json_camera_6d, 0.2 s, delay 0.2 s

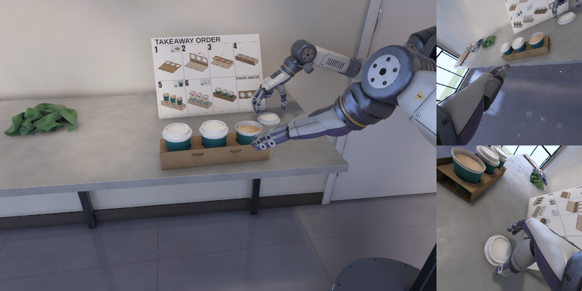R 190 -139 1112, 0 85 52, -99 7 -12, 84, tips 15 -3 124, 24 96 126, 6 97 125, -10 40 66, -22 39 60. L 165 36 562, 0 85 53, 76 34 -55, 31, tips 56 -104 75, 27 -144 96, 5 -156 100, -18 -144 98, -40 -123 85. Base. Camera 1279, 0 -85 -52
{"right": {"position": [0.190, -0.139, 1.112], "rotation": [0.144, 0.518, -0.843, -0.990, 0.074, -0.124], "gripper": 0.084, "thumb": [0.015, -0.003, 0.124], "index": [0.024, 0.096, 0.126], "middle": [0.006, 0.097, 0.125], "ring": [-0.010, 0.040, 0.066], "little": [-0.022, 0.039, 0.060]}, "left": {"position": [0.165, 0.036, 0.562], "rotation": [0.649, -0.398, 0.648, 0.760, 0.343, -0.551], "gripper": 0.031, "thumb": [0.056, -0.104, 0.075], "index": [0.027, -0.144, 0.096], "middle": [0.005, -0.156, 0.100], "ring": [-0.018, -0.144, 0.098], "little": [-0.040, -0.123, 0.085]}, "base": [0.000, 0.000, 0.000]}

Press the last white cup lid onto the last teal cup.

{"right": {"position": [0.190, -0.126, 1.120], "rotation": [0.144, 0.518, -0.843, -0.990, 0.075, -0.124], "gripper": 0.084, "thumb": [0.015, -0.004, 0.124], "index": [0.023, 0.096, 0.126], "middle": [0.006, 0.097, 0.125], "ring": [-0.010, 0.040, 0.066], "little": [-0.021, 0.039, 0.059]}, "left": {"position": [0.165, 0.037, 0.562], "rotation": [0.649, -0.398, 0.648, 0.760, 0.343, -0.552], "gripper": 0.031, "thumb": [0.055, -0.104, 0.075], "index": [0.027, -0.144, 0.096], "middle": [0.005, -0.156, 0.100], "ring": [-0.018, -0.144, 0.098], "little": [-0.040, -0.123, 0.085]}, "base": [0.000, 0.000, 0.000]}
